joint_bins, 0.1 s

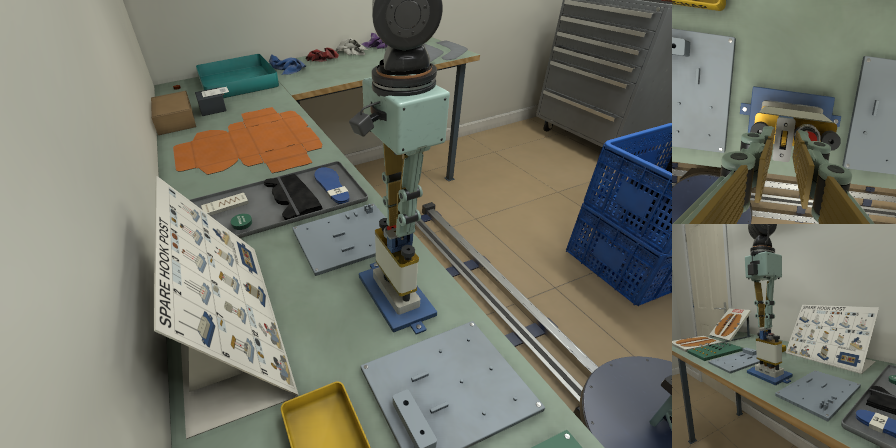R joints 25 35 102 0 43 -25, 721 -326 208, 0 -1 -100, 0 -100 1, 24. Torso joints 152. Base. Camera 998 182 647, -23 -76 -61, -93 35 -8

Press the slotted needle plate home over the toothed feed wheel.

128 128 128 128 128 128 14 128 128 128 128
